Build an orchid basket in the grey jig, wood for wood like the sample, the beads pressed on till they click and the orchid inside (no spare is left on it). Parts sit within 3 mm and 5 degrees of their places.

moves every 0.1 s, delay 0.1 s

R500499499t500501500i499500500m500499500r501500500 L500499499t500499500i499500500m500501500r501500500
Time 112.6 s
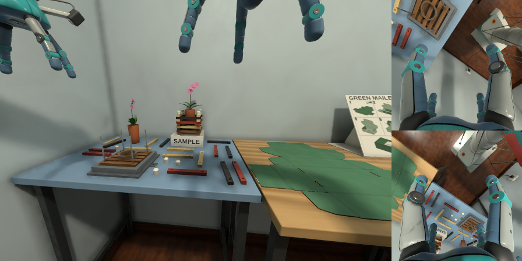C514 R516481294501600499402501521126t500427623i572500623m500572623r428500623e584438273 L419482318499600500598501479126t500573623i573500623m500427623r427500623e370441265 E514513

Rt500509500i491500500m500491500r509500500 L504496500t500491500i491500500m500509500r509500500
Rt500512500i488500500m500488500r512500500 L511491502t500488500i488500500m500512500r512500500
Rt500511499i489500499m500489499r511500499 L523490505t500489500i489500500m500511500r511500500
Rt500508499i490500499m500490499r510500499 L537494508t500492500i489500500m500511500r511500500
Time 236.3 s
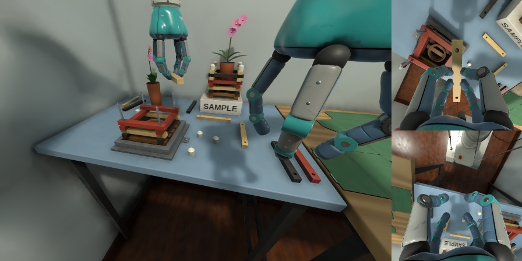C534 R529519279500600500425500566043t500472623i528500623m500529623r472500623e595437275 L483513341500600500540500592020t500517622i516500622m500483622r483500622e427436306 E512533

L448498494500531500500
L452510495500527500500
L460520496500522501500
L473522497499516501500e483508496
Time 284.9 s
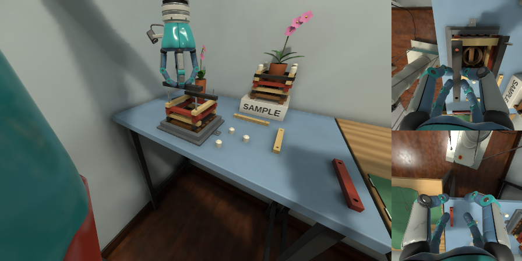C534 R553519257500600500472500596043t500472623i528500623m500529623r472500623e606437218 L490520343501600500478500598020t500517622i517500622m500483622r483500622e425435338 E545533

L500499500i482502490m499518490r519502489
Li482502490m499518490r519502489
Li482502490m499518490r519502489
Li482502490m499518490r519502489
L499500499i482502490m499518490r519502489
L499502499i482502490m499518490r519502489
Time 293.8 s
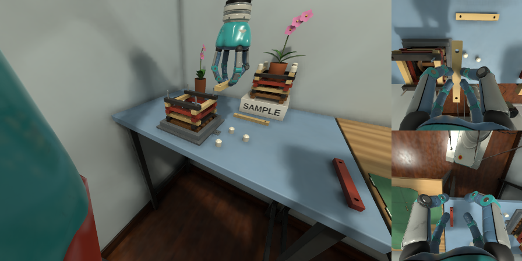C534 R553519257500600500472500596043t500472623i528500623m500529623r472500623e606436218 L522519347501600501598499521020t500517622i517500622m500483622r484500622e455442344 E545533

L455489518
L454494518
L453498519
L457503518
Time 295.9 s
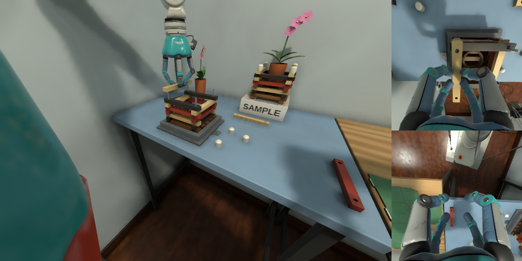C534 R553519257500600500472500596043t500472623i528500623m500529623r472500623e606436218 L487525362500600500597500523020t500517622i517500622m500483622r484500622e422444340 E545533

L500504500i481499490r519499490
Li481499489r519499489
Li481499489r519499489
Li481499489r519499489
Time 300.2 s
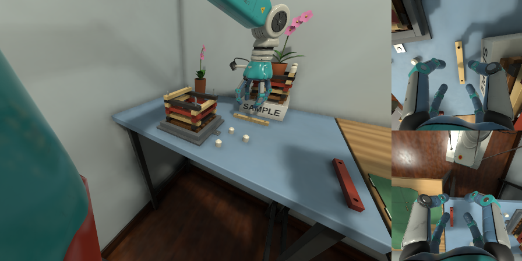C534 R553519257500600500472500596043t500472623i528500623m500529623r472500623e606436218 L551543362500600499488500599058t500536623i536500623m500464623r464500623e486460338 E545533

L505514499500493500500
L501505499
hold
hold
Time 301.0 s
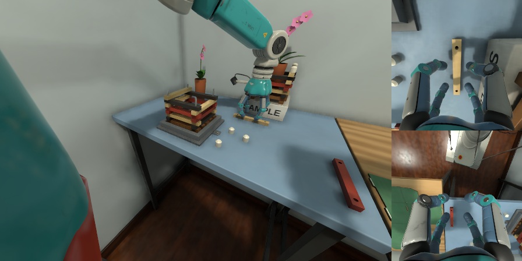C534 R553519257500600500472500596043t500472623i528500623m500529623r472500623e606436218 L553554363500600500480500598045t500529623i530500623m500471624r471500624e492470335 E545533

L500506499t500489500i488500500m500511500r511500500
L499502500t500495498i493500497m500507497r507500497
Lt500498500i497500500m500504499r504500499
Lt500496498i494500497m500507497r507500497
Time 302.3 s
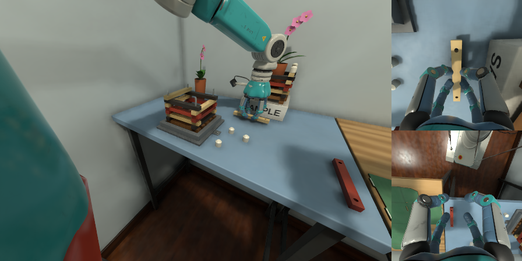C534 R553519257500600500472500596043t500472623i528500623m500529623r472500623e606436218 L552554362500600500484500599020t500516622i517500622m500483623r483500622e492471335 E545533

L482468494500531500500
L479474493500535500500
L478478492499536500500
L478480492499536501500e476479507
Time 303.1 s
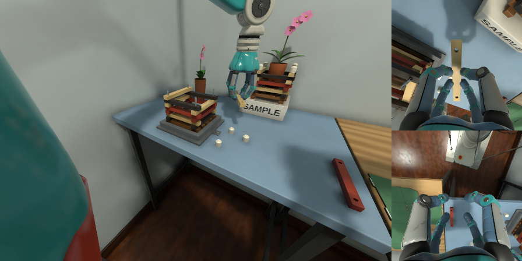C534 R553519257500600500472500596043t500472623i528500623m500529623r472500623e606436218 L535533356500600500578499563020t500516622i517500622m500483623r483500622e470451344 E545533

L469479490500532501500
L464478488499527500500
L460478487499516500500
L459481486
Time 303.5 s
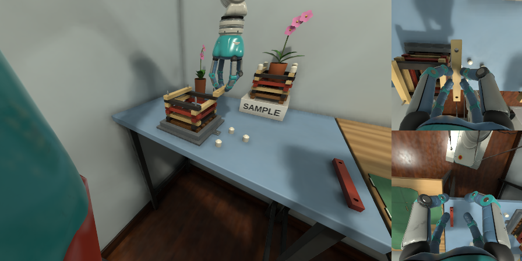C534 R553519257500600500472500596043t500472623i528500623m500529623r472500623e606436218 L521524352500600500597499523020t500516622i517500622m500483623r483500622e455445345 E545533

L468489489500501500500
L479497493
L490500497
L497500499
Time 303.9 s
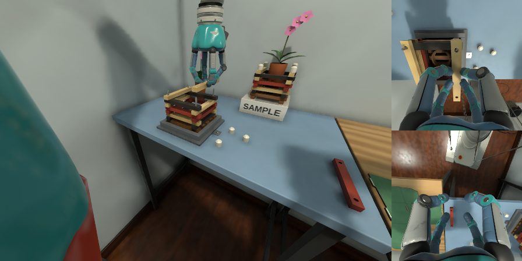C534 R553519257500600500472500596043t500472623i528500623m500529623r472500623e606436218 L509520348501600500598499521020t500516622i517500622m500483623r483500622e440441344 E545533

hold
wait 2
L500501499
L500503498
L499504498
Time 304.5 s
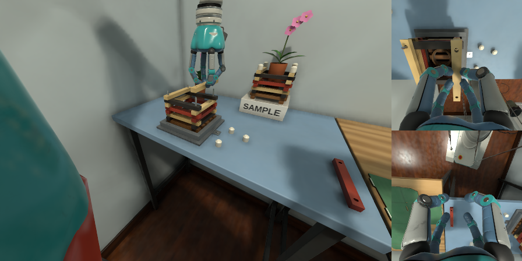C534 R553519257500600500472500596043t500472623i528500623m500529623r472500623e606436218 L508521348500600500598500521020t500516622i517500622m500483623r483500622e440442344 E545533

L499504498
L500504498
L500504499
L500504499e504499500
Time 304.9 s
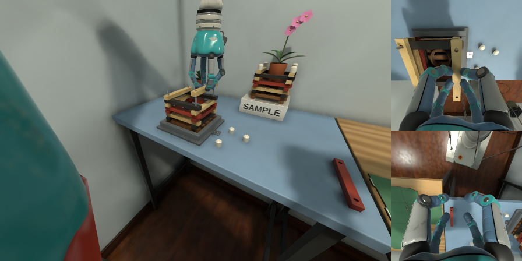C534 R553519257500600500472500596043t500472623i528500623m500529623r472500623e606436218 L508523347500600500598500521020t500516622i517500622m500483623r483500622e441442344 E545533

L500504500
L499504500
L499504500
hold
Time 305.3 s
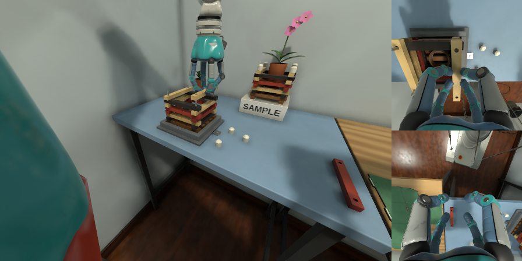C534 R553519257500600500472500596043t500472623i528500623m500529623r472500623e606436218 L508526347500600500598500521020t500516622i517500622m500483623r483500622e441443344 E545533

L500499499
hold
hold
L499500500
L499502500
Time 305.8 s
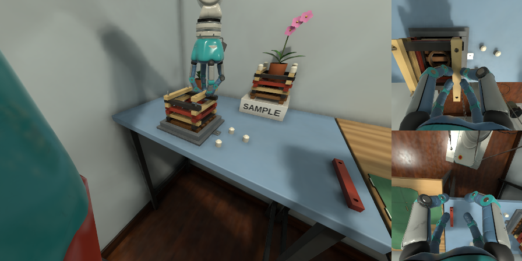C534 R553519257500600500472500596043t500472623i528500623m500529623r472500623e606436218 L509527347500600500598500521020t500516622i517500622m500483623r483500622e442443344 E545533

L500504500500500501500
L500505499
L499505500
L499504500
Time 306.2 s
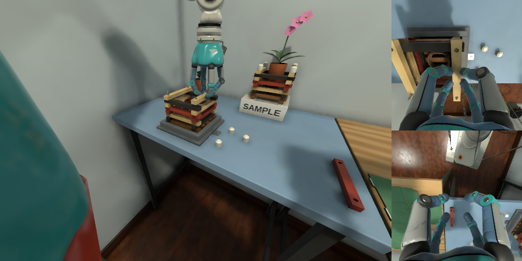C534 R553519257500600500472500596043t500472623i528500623m500529623r472500623e606436218 L508529347500600500598500521020t500516622i517500622m500483623r483500622e443444345 E545533

L500502499i480501490r521501488
L500500499
hold
hold
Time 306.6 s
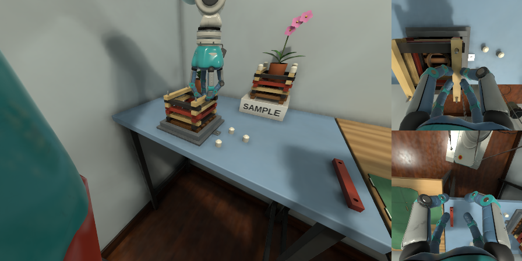C534 R553519257500600500472500596043t500472623i528500623m500529623r472500623e606436218 L508530347500600500598500521020t500516622i517500622m500483623r483500622e443445345 E545533

L499499500t500493497i490500496m500512495r511500495
L500500500t500499500i499500500m500501500r501500500
Lt500501500i501500500m500499500r499500500
Lt500503500i502500500m500498500r498500500
Lt500504499i503500499m500497499r497500499
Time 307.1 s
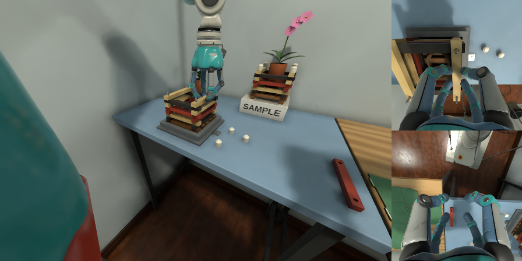C534 R553519257500600500472500596043t500472623i528500623m500529623r472500623e606436218 L509531347500600500598500521024t500518623i519500623m500481623r481500623e443445345 E545533

Lt500508500i508500500m500492500r491500500
L499499499t500509501i510500500m500489500r489500500
Li507500500m500493500r492500500
L499499499t500503500i503500500r497500500
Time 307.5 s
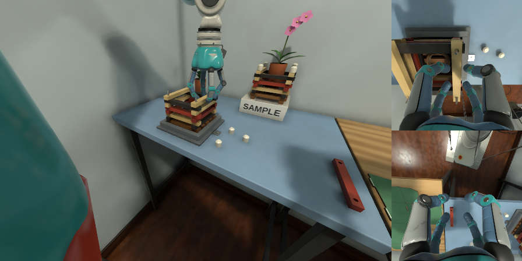C534 R553519257500600500472500596043t500472623i528500623m500529623r472500623e606436218 L509531347500600500598500521041t500527623i527500623m500473623r473500623e443445345 E545533

L499499499
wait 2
L499493499
L501486499
L509479496
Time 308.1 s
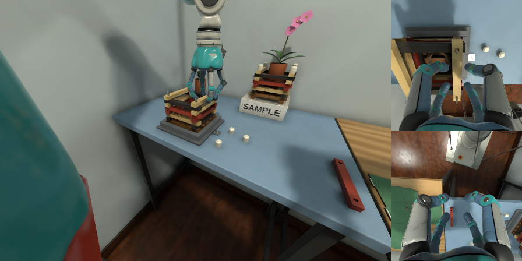C534 R553519257500600500472500596043t500472623i528500623m500529623r472500623e606436218 L508530347500600500598500521044t500529623i528500623m500471623r471500623e443445345 E545533

L518479493
L528496491
L533516490
L531529490500499500500
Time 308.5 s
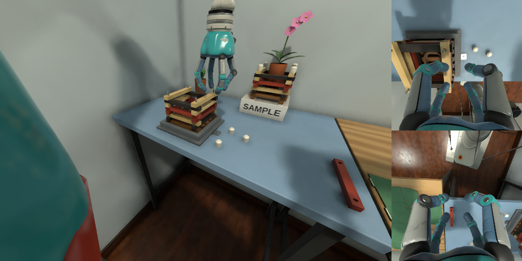C534 R553519257500600500472500596043t500472623i528500623m500529623r472500623e606436218 L516525345500600500598500521044t500529623i528500623m500471623r471500623e449443345 E545533

L526535492e534519500
L519536494e528519499
L513533495
L507525497
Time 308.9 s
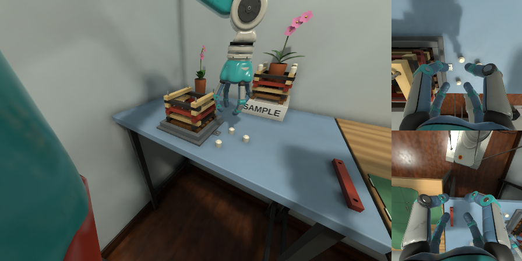C534 R553519257500600500472500596043t500472623i528500623m500529623r472500623e606436218 L528540341499600500598501522044t500529623i528500623m500471623r471500623e464451345 E545533

L503516499
L500507499
L499501499
hold
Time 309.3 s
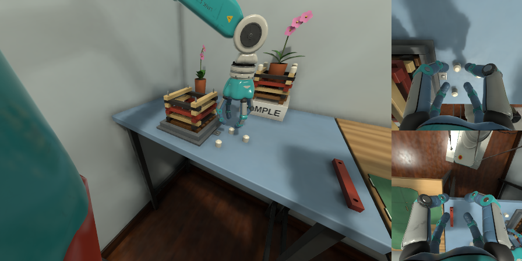C534 R553519257500600500472500596043t500472623i528500623m500529623r472500623e606436218 L530548340499600500598501522044t500529623i528500623m500471623r471500623e468456345 E545533

hold
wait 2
L500498500
hold
hold
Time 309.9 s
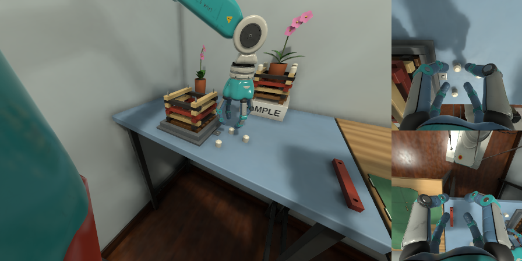C534 R553519257500600500472500596043t500472623i528500623m500529623r472500623e606436218 L530548341500600500598500522044t500529623i528500623m500471623r471500623e468456345 E545533

hold
L501508500t500492500i492500500m500508500r508500500
L502517500t500489500i489500500m500512500r511500500
L501518500t500489500i488500500m500512500r512500500
L499513500t500488500i488500500m500512500r512500500
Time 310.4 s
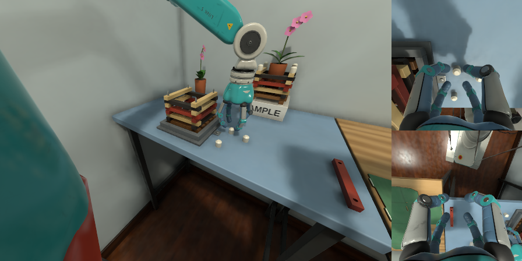C534 R553519257500600500472500596043t500472623i528500623m500529623r472500623e606436218 L531552341500600500598500522032t500522623i523500623m500477623r477500623e470459345 E545533

L499506500501500499500t500497499i494500498m500506498r506500498
L500501500t500487493i481500489m500520489r519500489
L499500499t500478485i469500477m500532476r531500477
Lt500473480i464500469m500537468r536500469
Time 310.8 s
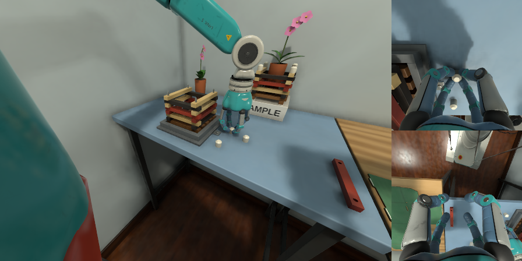C534 R553519257500600500472500596043t500472623i528500623m500529623r472500623e606436218 L531556341500600500598500522014t500513622i513500622m500486622r486500622e470461345 E545533

Li465500470m500536469r535500470
Li466500471
hold
L500498500
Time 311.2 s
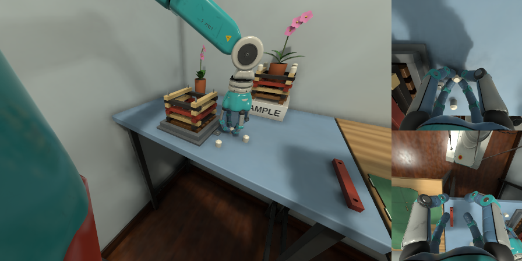C534 R553519257500600500472500596043t500472623i528500623m500529623r472500623e606436218 L531556341500600500598500522011t500512621i512500621m500488622r487500621e470462345 E545533

hold
hold
L499493499
L498486499
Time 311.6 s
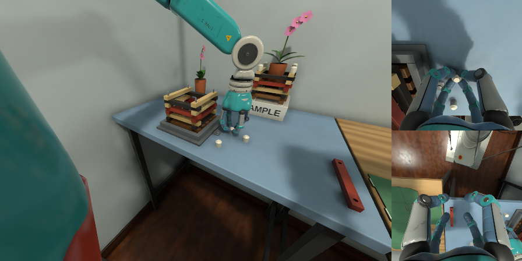C534 R553519257500600500472500596043t500472623i528500623m500529623r472500623e606436218 L531556341500600500598500522011t500512621i512500621m500488622r487500621e470461345 E545533

L494471499
L489457497
L481452496e476467500
L474452495
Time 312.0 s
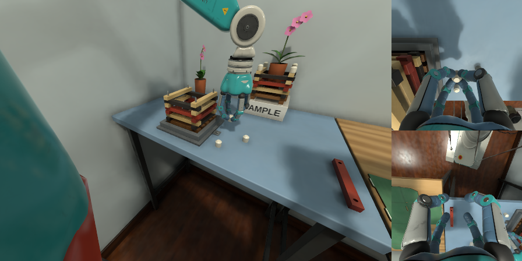C534 R553519257500600500472500596043t500472623i528500623m500529623r472500623e606436218 L527542340501600501598499522011t500512621i512500621m500488622r487500621e465454345 E545533

L469455494499500501500
L465458494
L462465494
L461475494
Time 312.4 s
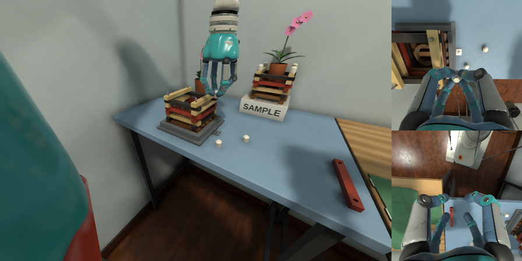C534 R553519257500600500472500596043t500472623i528500623m500529623r472500623e606436218 L513523338500600500598500522011t500512621i512500621m500488622r487500621e449441344 E545533

L469490495
L481501497
L491504498
L497501499
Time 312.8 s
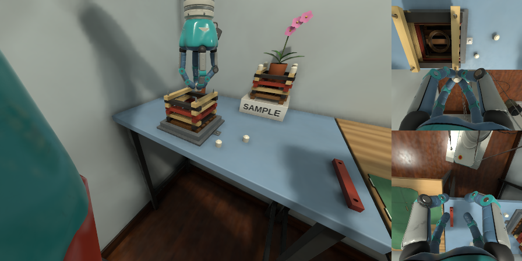C534 R553519257500600500472500596043t500472623i528500623m500529623r472500623e606436218 L502520336500600500598500522011t500512621i512500621m500488622r487500621e435439342 E545533

hold
hold
L499500500
L499502500
L499503500
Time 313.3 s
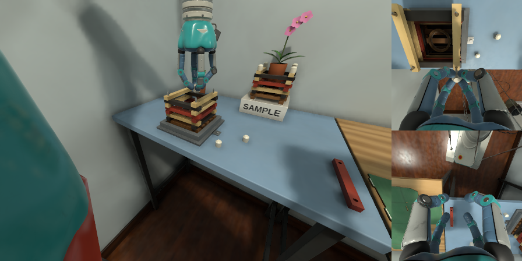C534 R553519257500600500472500596043t500472623i528500623m500529623r472500623e606436218 L502520336500600500598500522011t500512621i512500621m500488622r487500621e434439342 E545533

L499504499
L500504499
L500503500
L499503500
